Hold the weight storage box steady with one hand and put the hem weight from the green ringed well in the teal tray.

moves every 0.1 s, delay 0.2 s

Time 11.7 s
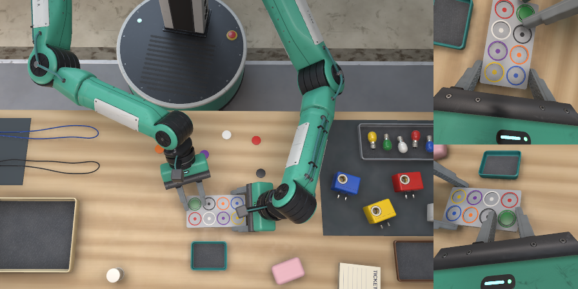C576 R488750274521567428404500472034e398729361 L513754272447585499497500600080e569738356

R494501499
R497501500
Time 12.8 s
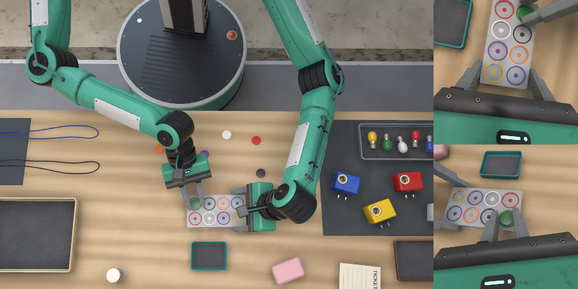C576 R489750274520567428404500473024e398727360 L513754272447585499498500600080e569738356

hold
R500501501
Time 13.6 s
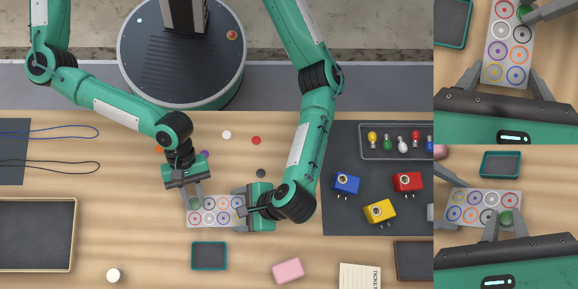C576 R488750274521567429404500472023e397727360 L513754272447585499498500600080e569738356

R500491502
hold
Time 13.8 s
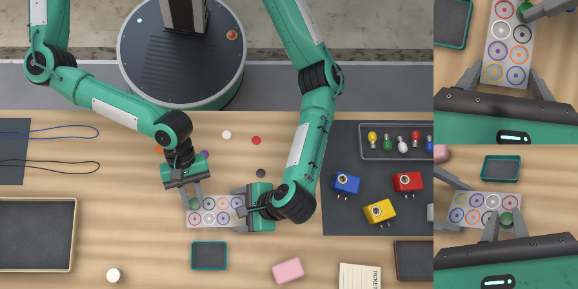C576 R488747274520567429404500472023e397725360 L512754272447585499498500600080e569738356

hold
R499499501
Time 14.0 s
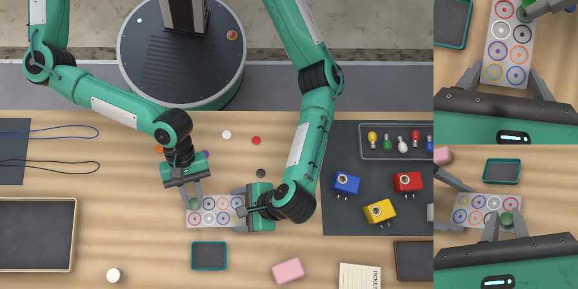C576 R488745274520567429404500472023e397724359 L512754272447585499497500600080e569738356

R500497495499499500500
R502493486498497499500
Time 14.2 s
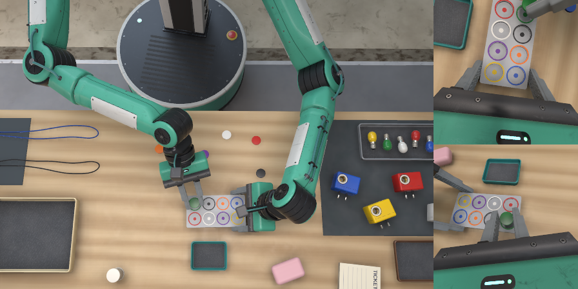C576 R488745274520567429404500472023e397724359 L512754272447585499497500600080e569738356

R505490476497495498500
R507490467495493498500
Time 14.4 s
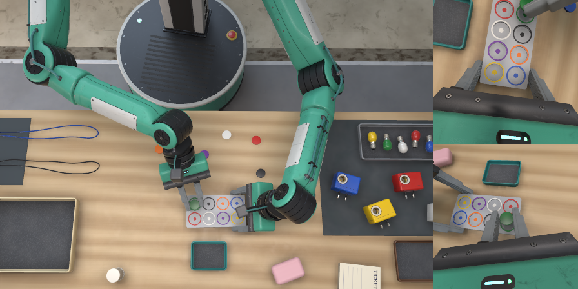C576 R489744272521566428404500471023e398724359 L512754272447585499497500600080e569738356

R509494461494492497500
R510499459494491497500
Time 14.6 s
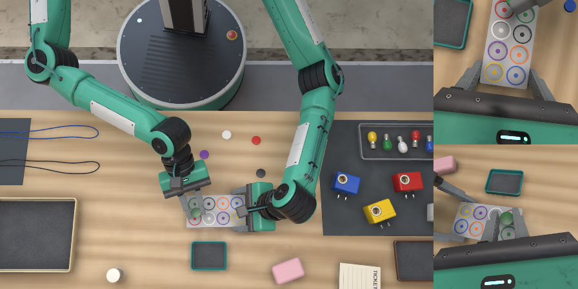C576 R490742266525565428405500467023e399722359 L512754272447585499497500600080e569738356

R509505461494491497500
R508513465494492497500
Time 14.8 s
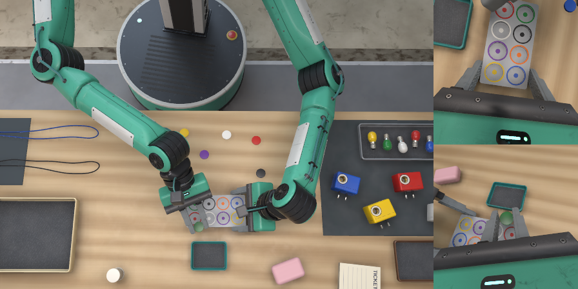C576 R492742258531561427408501462023e404720359 L512754272447585499497500600080e569738356

R505519475494493497500
R503520488495495498500
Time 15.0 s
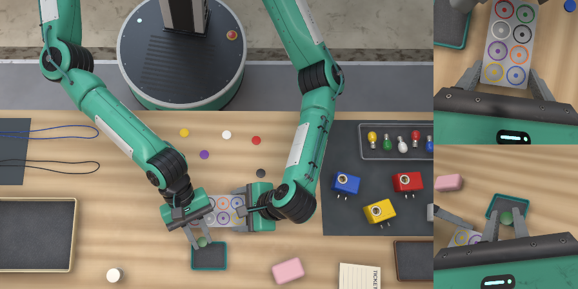C576 R494744249536558427410501456023e410719359 L513754272447585499497500600080e569738356

R500515497497497499500
R500510501
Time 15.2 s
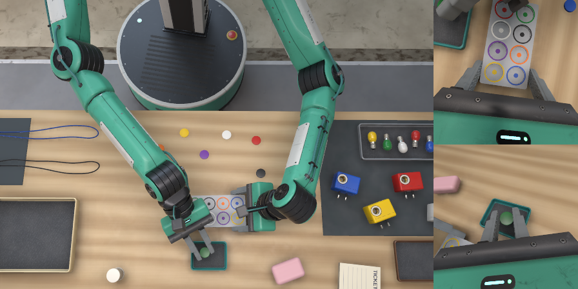C576 R495748244541554427413500451023e416719360 L513754272447585499497500600080e569738356

R499505502
hold
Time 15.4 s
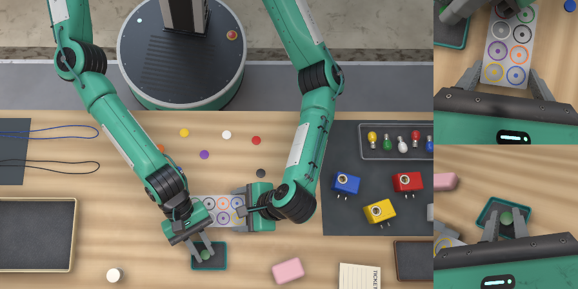C576 R495751243542553427413500450023e417721360 L512754272447585499497500600080e569738356

hold
hold
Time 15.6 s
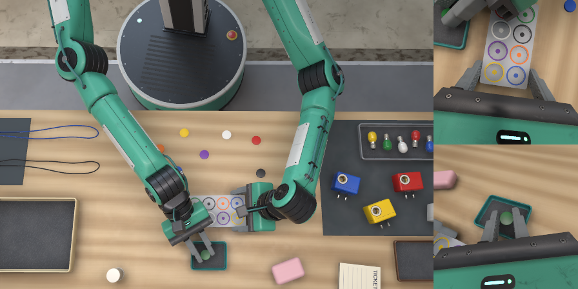C576 R495752243542553427413500450023e418721361 L512754272447585499497500600080e569738356

hold
hold
R499499503
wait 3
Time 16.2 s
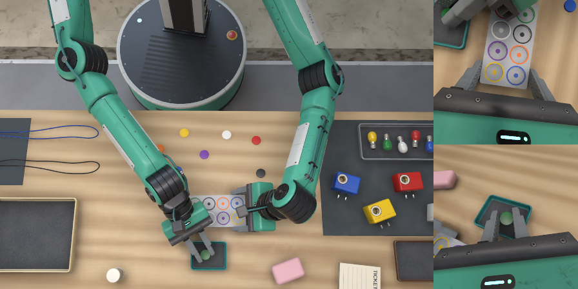C576 R495752244542553427413500450023e418721361 L513754272447585499497500600080e569738356

R499499503500500500510
hold
hold
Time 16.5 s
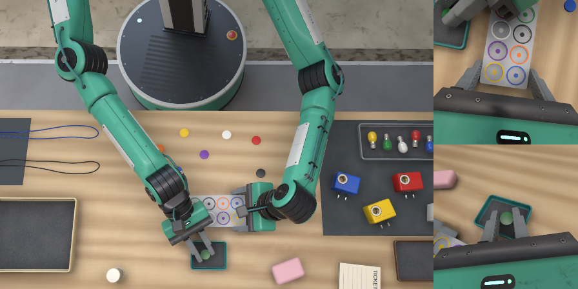C576 R495752244542553427413500450023e418722361 L513754272447585499497500600080e569738356

hold
R499495502 L499499501499500499525
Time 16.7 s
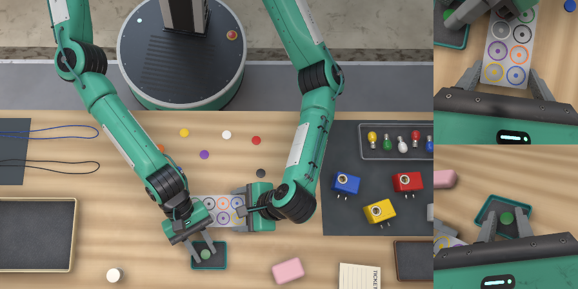C576 R495753244542553427413500450033e417722361 L512754272447585499497500600080e569738356

R499492502
R497485504 L500496501500500500500
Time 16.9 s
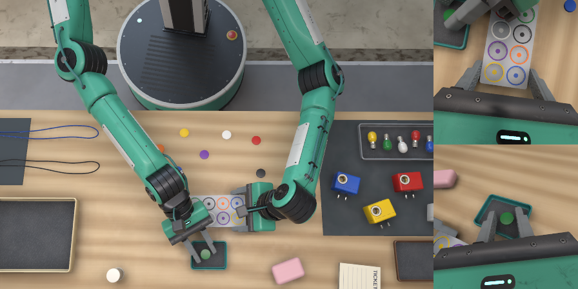C576 R495753244542553427413500450033e417722361 L512754272447585499497500600080e569738356

R495477509 L502492501
R492469513 L506483501
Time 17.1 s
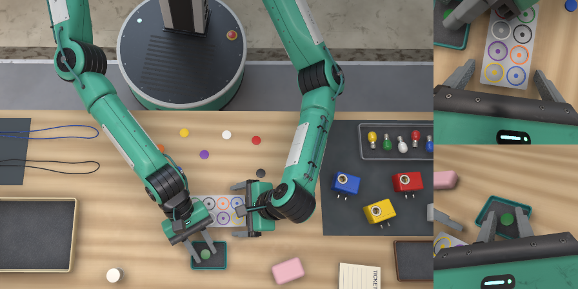C576 R495751244542553427413500450033e417721360 L512754272447585498498500600105e570738356

R491463515 L511472502
R492461515 L515462502
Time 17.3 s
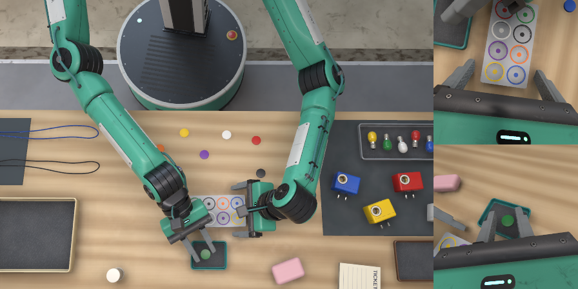C576 R495747245542553427413500450033e414720360 L513753271447585499498500600105e570738356

R493464514 L516456502
R493471512 L515459502
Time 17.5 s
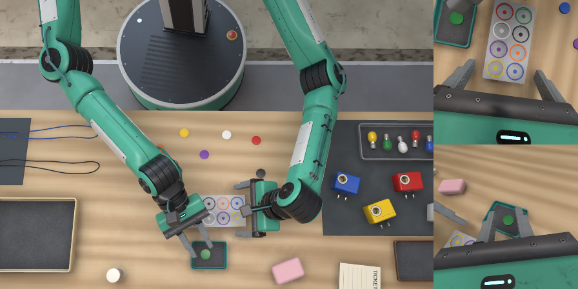C576 R493740248542553426413500450033e408719359 L515748272447585499497500600105e570736355

R494478509 L512468502e503481495
R497487506 L508480501e504484497
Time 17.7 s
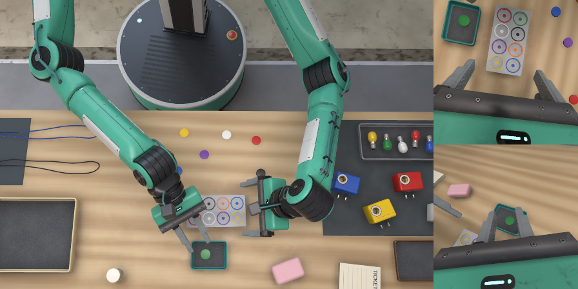C576 R491732251542553426413500450033e404717358 L519739272447585499497500600105e571731354

R499494503 L503491501
hold
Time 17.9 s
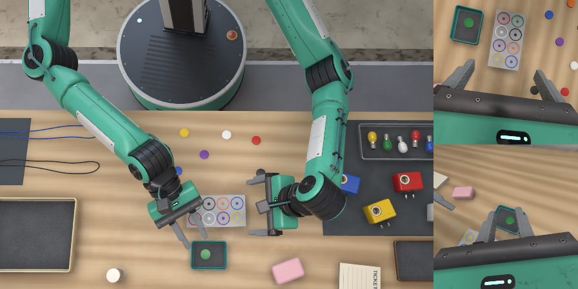C576 R490727252542553427413500450033e401715357 L522732272447585499497500600105e572727353

hold
hold
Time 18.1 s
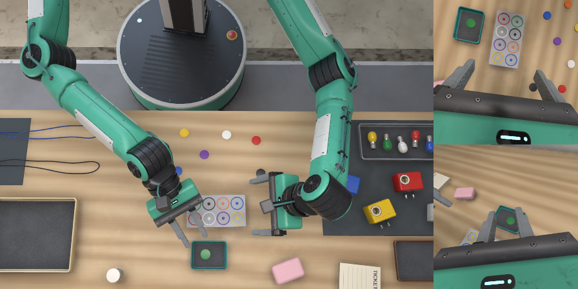C576 R490726253542553427413500450033e401714357 L523730272447585499497500600105e573725353

hold
hold
